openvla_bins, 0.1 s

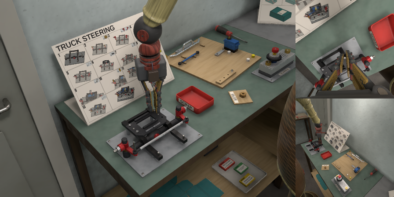R 20 23 1055, 7 79 61, 98 -17 10, 8. Base. Camera 1621, -7 -79 -61

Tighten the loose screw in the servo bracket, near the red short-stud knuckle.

129 128 128 132 163 155 14 128 128 128
